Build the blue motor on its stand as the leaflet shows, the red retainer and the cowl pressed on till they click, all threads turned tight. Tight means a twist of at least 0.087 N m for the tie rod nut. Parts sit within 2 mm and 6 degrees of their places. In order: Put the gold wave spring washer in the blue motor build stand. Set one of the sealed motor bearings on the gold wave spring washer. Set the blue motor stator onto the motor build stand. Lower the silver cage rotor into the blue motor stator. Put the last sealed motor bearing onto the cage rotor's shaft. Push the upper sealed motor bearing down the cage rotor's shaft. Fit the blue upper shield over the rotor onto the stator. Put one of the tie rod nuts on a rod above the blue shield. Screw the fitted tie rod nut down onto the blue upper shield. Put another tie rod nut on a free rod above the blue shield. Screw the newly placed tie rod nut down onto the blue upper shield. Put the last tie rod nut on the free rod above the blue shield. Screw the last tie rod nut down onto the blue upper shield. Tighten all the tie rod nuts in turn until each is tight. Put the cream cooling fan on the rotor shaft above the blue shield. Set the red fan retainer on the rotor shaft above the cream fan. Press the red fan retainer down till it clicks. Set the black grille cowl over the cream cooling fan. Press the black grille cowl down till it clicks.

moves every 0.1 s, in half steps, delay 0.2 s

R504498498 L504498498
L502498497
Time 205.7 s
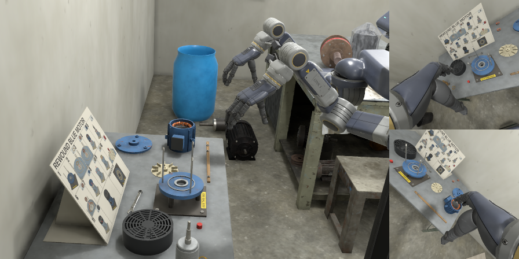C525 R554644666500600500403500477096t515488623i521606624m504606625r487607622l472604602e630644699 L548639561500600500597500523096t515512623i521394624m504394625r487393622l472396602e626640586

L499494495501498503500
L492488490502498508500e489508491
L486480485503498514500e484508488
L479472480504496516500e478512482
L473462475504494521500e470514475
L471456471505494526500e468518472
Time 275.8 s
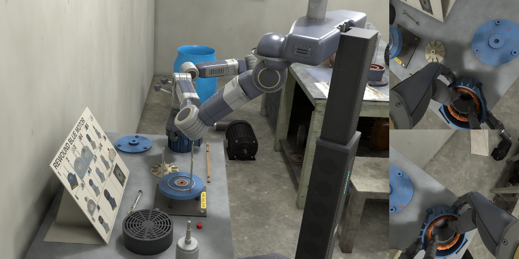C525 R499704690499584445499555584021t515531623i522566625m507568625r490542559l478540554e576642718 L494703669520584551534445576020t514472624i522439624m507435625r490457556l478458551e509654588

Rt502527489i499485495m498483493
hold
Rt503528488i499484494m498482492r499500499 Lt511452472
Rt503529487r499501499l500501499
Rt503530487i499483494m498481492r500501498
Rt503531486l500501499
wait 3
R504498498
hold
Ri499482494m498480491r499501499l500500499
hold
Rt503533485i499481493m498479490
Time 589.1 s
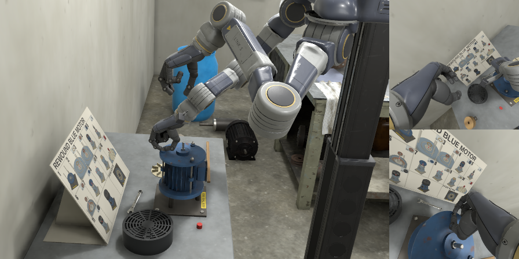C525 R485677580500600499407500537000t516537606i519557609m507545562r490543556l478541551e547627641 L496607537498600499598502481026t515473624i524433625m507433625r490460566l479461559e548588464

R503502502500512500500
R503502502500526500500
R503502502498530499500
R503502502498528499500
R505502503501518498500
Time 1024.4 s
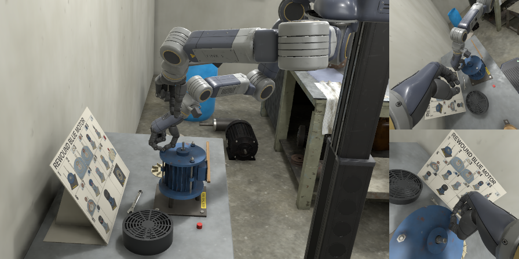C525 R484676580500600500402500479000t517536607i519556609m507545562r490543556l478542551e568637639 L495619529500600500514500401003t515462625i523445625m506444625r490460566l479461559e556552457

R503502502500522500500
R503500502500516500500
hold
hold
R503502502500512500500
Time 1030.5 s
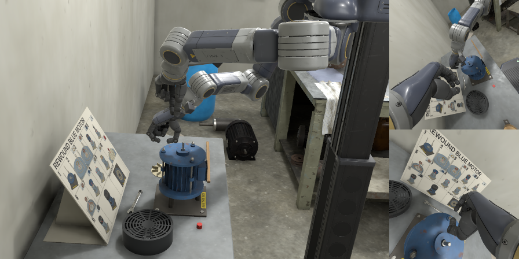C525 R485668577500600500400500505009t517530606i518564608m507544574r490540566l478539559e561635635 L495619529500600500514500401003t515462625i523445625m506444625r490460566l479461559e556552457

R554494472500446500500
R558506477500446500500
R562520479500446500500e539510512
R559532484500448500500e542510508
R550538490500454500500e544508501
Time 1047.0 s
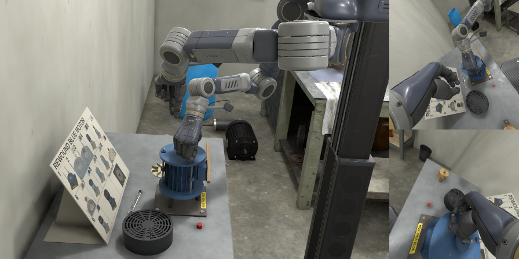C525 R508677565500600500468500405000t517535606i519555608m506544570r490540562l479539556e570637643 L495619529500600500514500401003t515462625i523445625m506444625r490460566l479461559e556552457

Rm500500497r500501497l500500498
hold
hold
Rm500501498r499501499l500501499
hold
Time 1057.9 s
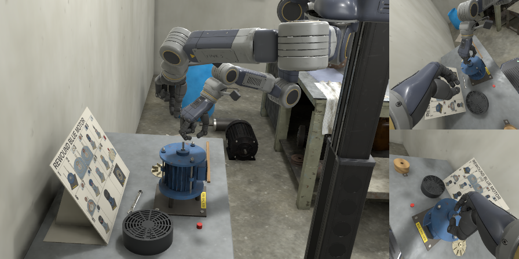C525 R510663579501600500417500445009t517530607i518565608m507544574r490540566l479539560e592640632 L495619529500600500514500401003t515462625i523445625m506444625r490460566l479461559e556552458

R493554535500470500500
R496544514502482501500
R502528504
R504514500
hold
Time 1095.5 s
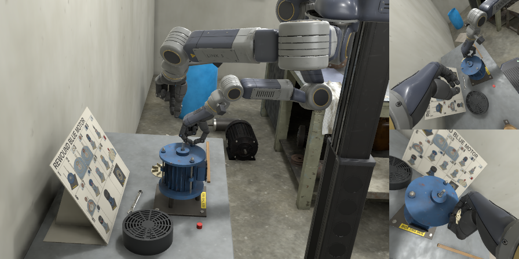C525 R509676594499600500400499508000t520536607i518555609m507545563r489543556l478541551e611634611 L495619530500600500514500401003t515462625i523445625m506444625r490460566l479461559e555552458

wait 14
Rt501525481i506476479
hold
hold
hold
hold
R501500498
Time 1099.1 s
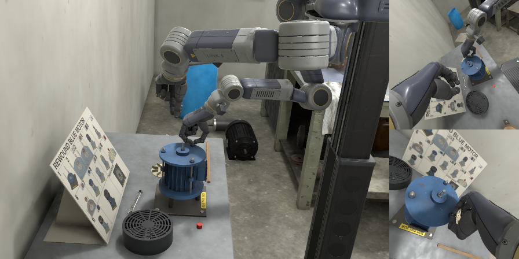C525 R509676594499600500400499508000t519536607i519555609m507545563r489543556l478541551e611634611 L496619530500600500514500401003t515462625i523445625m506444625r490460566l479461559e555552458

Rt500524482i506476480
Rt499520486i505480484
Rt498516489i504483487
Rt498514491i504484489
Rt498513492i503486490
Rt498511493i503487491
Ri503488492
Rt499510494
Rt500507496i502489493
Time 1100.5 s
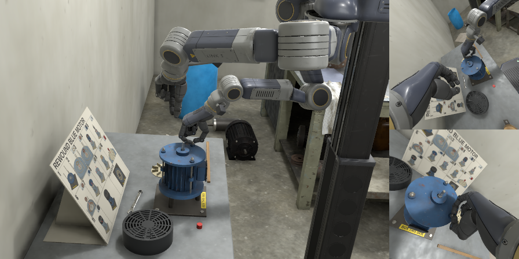C525 R509676594499600500400499508000t515537606i522554609m507545563r489543556l478541551e611634611 L495619530500600500514500401003t515462625i523445625m506444625r490460566l479461559e555552458

Rt501497500i499503500
Rt501495501i500504500
Rt501493500i499509499m500500502r500499501l500499501
Rt501494501i498509499m500499506r500499502
Rt502497500i498506499r500498506l501498505
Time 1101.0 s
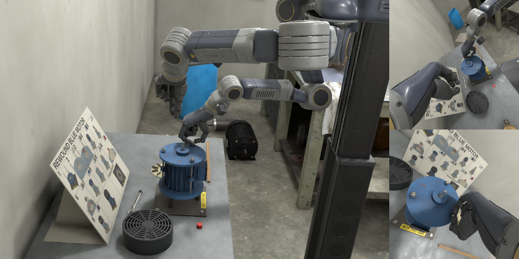C525 R509676594499600500400499508001t515534606i520557609m507545563r489543556l478541551e611634611 L496619529500600500514500401003t515462625i523445625m506444625r490460566l479461559e556552458

Rm499500506r500499504l501499504
Rm499500506r501498505l502498504
R503496502r501498503l501499503
R503492502499500497500r500499503
R503488502499494497500m500500502r500500502
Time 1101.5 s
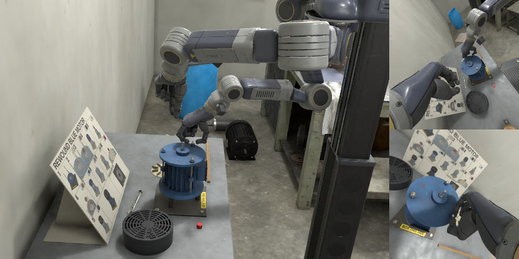C525 R509676594499600500400499508010t517529606i518565608m506544571r490541561l478539555e611634611 L495619529500600500514500401003t515462625i523445625m506444625r490460566l479461559e555552458

R501482503501480498500l500500502
R501478503500468500500r500500502
R502476504500464500500
R503476502500464500500r500501501l500501501
R503480502498464499500r500501501
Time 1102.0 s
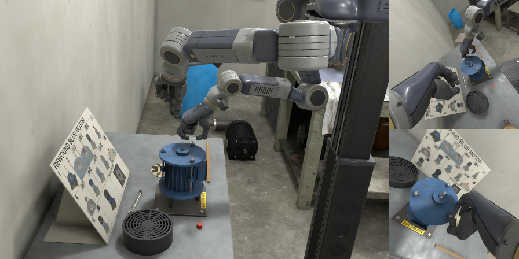C525 R509673594501600500400501494010t517529606i518565608m506543574r490539565l479538559e609636615 L495619529500600500514500401003t515462625i523445625m506444625r490460566l479461559e555552458

R502486501498470499500
R502492501500484500500
hold
hold
hold
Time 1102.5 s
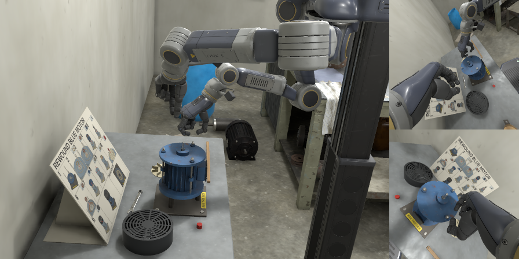C525 R509668594501600501406501467010t517529606i518565608m506543574r490540566l478539560e605638620 L495619530500600500514500401003t515462625i523445625m506444625r490460566l479461559e556552458

Rt501498503i499502504
Rt500490512i497513513
Rt500475518i497529517
Rt499468514i498532511
Rt498469505i500526502
Ri501513498
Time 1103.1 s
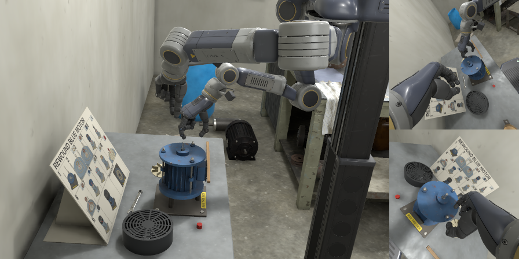C525 R509668594501600501406501467037t518513621i514586625m506544574r490540566l478539560e605638620 L495619529500600500514500401003t515462625i523445625m506444625r490460566l479461559e556552458

Rt498490499
hold
Ri500501500
hold
hold
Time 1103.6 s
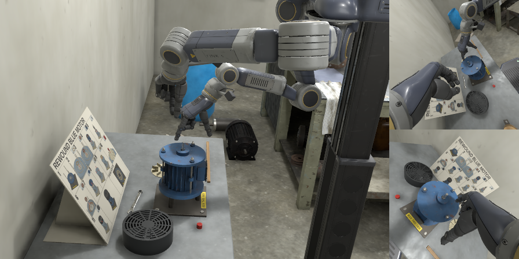C525 R509668594501600501406501467072t515487623i515605624m506544574r490540566l478539560e605638620 L495619529500600500514500401003t515462625i523445625m506444625r490460566l479461559e556552458

hold
Rt500508502i500495502
Rt500515502i500488502
Rt500515501
R502500501i500488500
Ri500490500
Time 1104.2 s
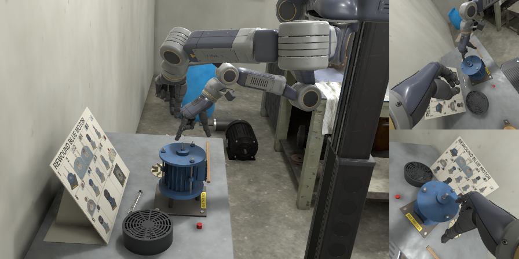C525 R509668594501600501406501467064t515493624i515601625m506544574r490540566l478539560e605638620 L495619529500600500514500401003t515462625i523445625m506444625r490460566l479461559e556552458

Ri500489500
Rt500501498i500489500
Rt500509500i500489500
Rt500512500i500489500
Rt500511500i500488500
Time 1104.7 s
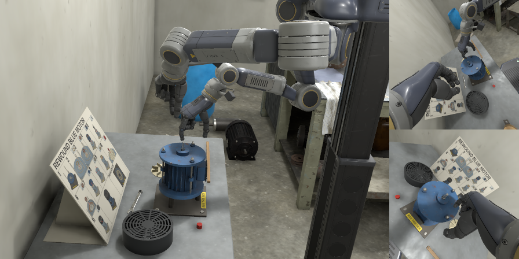C525 R509668594501600501406501467043t515504624i515582626m506544574r490540566l478539560e605638620 L495619529500600500514500401003t515462625i523445625m506444625r490460566l479461559e556552458

Rt500509500i500489500
Rt500509500i500494500
Rt500510500i500496500
Rt500504500i500497500
Rt500503499i500493498m500500499r500500499l501500499
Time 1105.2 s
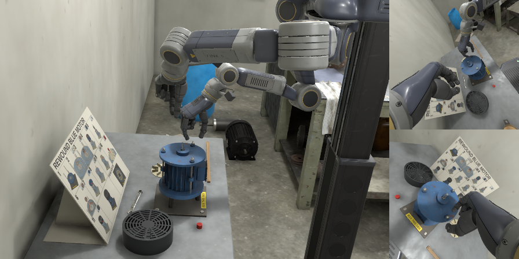C525 R509668594501600501406501467020t515519625i516566626m506544574r490540566l478539560e605638620 L495619529500600500514500401003t515462625i523445625m506444625r490460566l479461559e556552458

Rt500504500i499499500m501500500r499500500l501500500
Rt500505499i500497499m500500499r500500499
Rt501509498i501494498m500500498r500500498l500500498
Rt500502500i500500499m499500500r501500500l500499500
R503502502i500504501m500500501r500500501l500500501
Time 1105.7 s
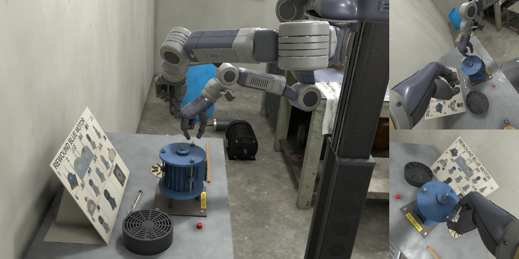C525 R509668594501600501406501467011t515526624i515562625m507543574r490540566l479539559e605638620 L495619529500600500514500401003t515462625i523445625m506444625r490460566l479461559e556552458

Ri499506502l500500501
hold
R502500501499496502500
R502500501499490502500
R502500501500484500500
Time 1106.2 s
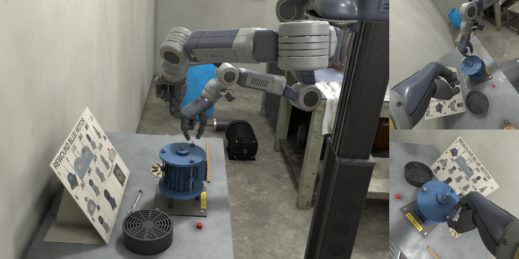C525 R509669594501600501406501467009t515529624i515564626m506544574r490540566l479539560e606638620 L495619529500600500514500401003t515462625i523445625m506444625r490460566l479461559e556552458

R501502503500482500500
R502502504500482500500
R503500502500480500500
R503500499498480499500
R502500501497482501500
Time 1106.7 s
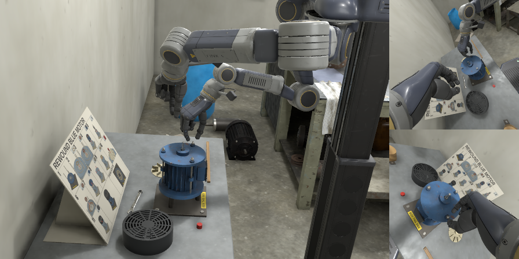C525 R509669594500600501411501454009t515529624i515564626m506544574r490540566l479539559e604638621 L495619529500600500514500401003t515462625i523445625m506444625r490460566l479461559e555552458

R501500503499482502500
R503500502500480500500
R503500502500480500500
R502502501500482500500
R502502501500482500500
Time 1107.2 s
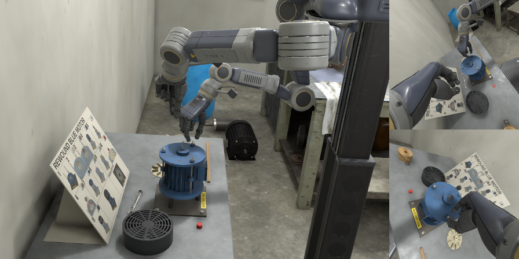C525 R509669593500600500421500439009t515529624i515564626m506544574r490540566l479539559e601639624 L495619529500600500514500401003t515462625i523445625m506444625r490460566l479461559e556552458

R502500501499480502500
R503500502499480502500
R503500502500482500500
R502500501498484499500
R502500501498490499500
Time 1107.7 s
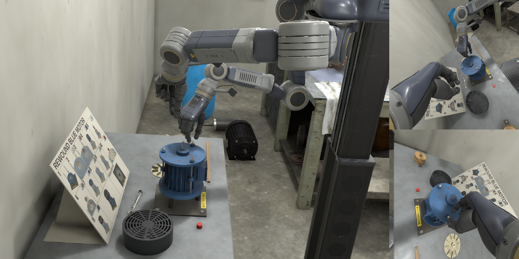C525 R509670593500600500434500425009t515529624i515564626m506544574r490540566l479539559e597640627 L495619530500600500514500401003t515462625i523445625m506444625r490460566l479461559e556552458

hold
hold
R503504502
R503508502499500502500
R503508502
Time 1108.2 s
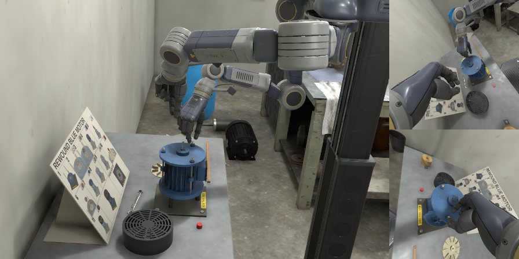C525 R509670593500600499440500420009t515529624i515564626m506544574r490540566l479539559e595640629 L495619530500600500514500401003t515462625i523445625m506444625r490460566l479461559e556552458

R503508502499500502500
R503508502
R503508502499502502500
hold
hold
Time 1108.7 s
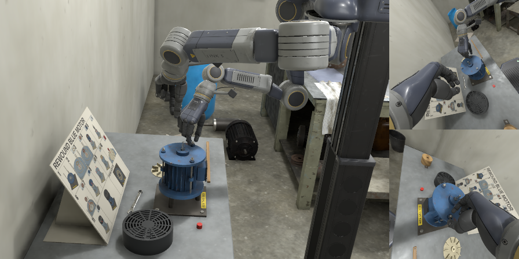C525 R509672593499600499440499420009t515529624i515564626m506544574r490540566l479539559e596640628 L495619530500600500514500401003t515462625i523445625m506444625r490460566l479461559e556552458

R502500501
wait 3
Rt500505500i501494500
hold
Rt500505500i501494500
Rt500505500i500494500
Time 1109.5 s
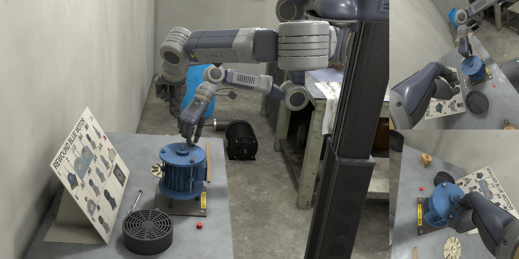C525 R509673593499600498439498421008t515530624i515563626m506544574r490540566l479539559e597640627 L495619530500600500514500401003t515462625i523445625m506444625r490460566l479461559e556552458

Rt500504500i500494500
Rt500502500i500498500
Rt500504499i501494498m500500499r500500499
Rt501508497i502490496m500500497r500500497l500500498
Rt501510496i502489495l501500497
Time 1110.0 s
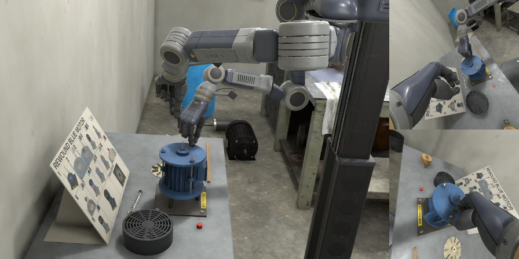C525 R509673593499600498439498421000t515535625i516557627m506544574r490540566l479539559e597640627 L495619529500600500514500401003t515462625i523445625m506444625r490460566l479461559e556552458

Rt501511497i502488496m500500497r500500497
Rt500507498i501492498m500500497r500500497l501501497
Rm500500497r500500497
Rm500500497r500500497l500500498
Rm500500497r500501498l500501498
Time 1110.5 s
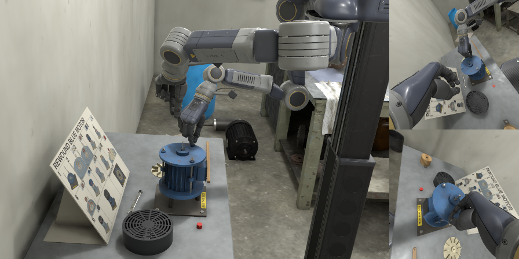C525 R509673593498600498439498421000t515537624i516554626m506544570r490540562l479540556e597640627 L496619529500600500514500401003t515462625i523445625m506444625r490460566l479461559e556552458

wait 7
Rt501507498m500500501l500499501
Rm500500502r500500501l500499502
Rm500500503r500500502
hold
hold
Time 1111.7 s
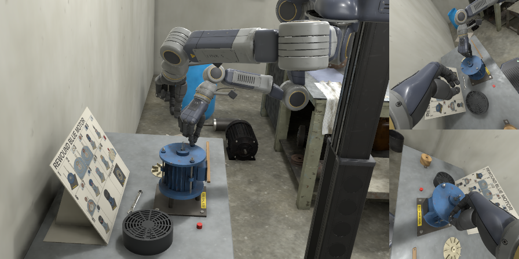C525 R509673593498600498439498421000t515537624i516554626m506544567r490541559l479540554e597640627 L495619529500600500514500401003t515462625i523445625m506444625r490460566l479461559e555552458

hold
hold
hold
Rm500500501r500500501l500500501
hold
hold
hold
hold
Rr500500501
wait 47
R502500501
hold
hold
R502500504
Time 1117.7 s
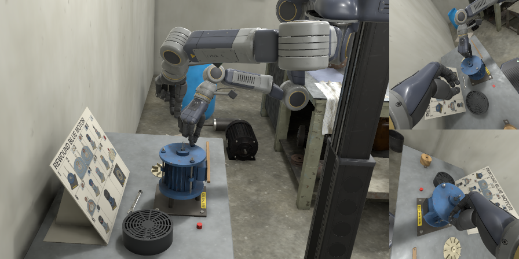C525 R509672593499600498439498421000t515537624i516554626m506544570r490541563l478540556e597640627 L495619529500600500514500401003t515462625i523445625m506444625r490460566l479461559e555552458

hold
R502500501
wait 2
Rt502508497i501492497
Rt501506498i501495498
R502502504503500499500t500501500i500499500
R502502504504500498500t500499500i500501500
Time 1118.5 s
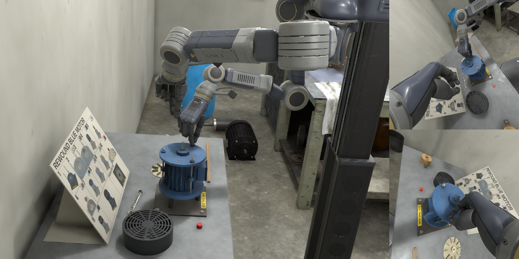C525 R509672593499600498439498421000t516537624i516553626m506544570r490541563l478540556e597640627 L495619530500600500514500401003t515462625i523445625m506444625r490460566l479461559e556552458

R502496504t500497500i500502500
R502490504t500496500i500503500
R503478502t500494500i499507499
R503470502t500495500i499509499m500500502r500500502l500500501
R502468501i499507500l500500502
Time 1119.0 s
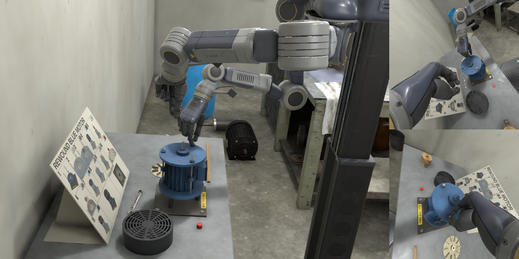C525 R509671593500600500439500421001t515534624i516557626m506544570r490541563l478540556e596640628 L495619529500600500514500401003t515462625i523445625m506444625r490460566l479461559e556552458

R502468501m500500502
R502474501m500500502r500499501
R503482502l501500501
Rr500499501l501499501
R502496501
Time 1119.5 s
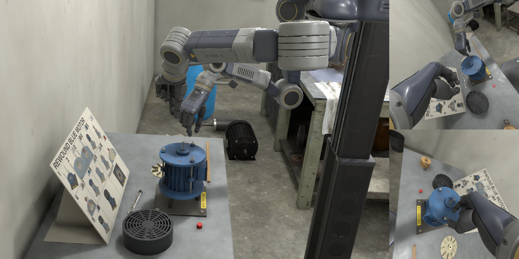C525 R509663593500600500439500421009t515530624i515565626m507544573r491540565l478540558e593640631 L495619530500600500514500401003t515462625i523445625m506444625r490460566l479461559e556552458

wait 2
R503500502
Rt499493501i499508501
Rt499480503i499522502
Rt500467501i500534500
Rt501465498i501532497
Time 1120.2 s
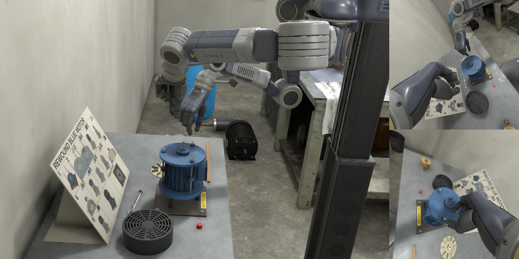C525 R509663593500600500439500421010t515530624i515565626m507544574r491540566l479539559e592640632 L495619530500600500514500401003t515462625i523445625m506444625r490460566l479461559e556552458

Rt501476496i501520496
hold
hold
hold
Rt500510501i500495501
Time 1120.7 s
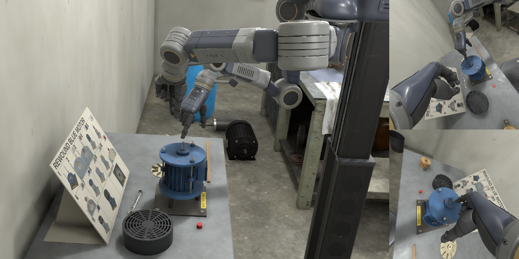C525 R509663593500600500439500421070t515489623i515605624m506544574r491540566l479539559e592640631 L495619530500600500514500401003t515462625i523445625m506444625r490460566l479461559e556552458

Rt500516501i500489502
Rt500515498i500487501
Rt500511493i500487495
Rt500512485i500489490
Rt501510485i501487483
Rt501512489i501489487
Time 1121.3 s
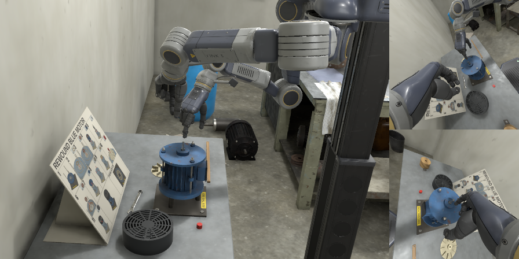C525 R509663593500600500439500421047t515505622i515591625m506544574r491540566l479539559e592640631 L495619530500600500514500401003t515462625i523445625m506444625r490460566l479461559e556552458

Rt501512495i501490492
Ri501490498
Rt501510499i501488500
Rt500501499i501497499r499501499
Rt499494500i500501500r499500500
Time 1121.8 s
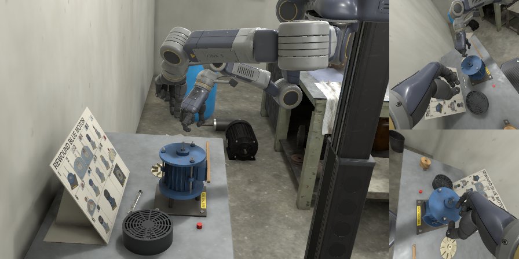C525 R509663593500600500439500421020t517523607i517573608m506544574r491540566l479539559e592640632 L495619530500600500514500401003t515462625i523445625m506444625r490460566l479461559e556552458

Rt500499500i500497500
hold
hold
Rt500504500
Rt500504500
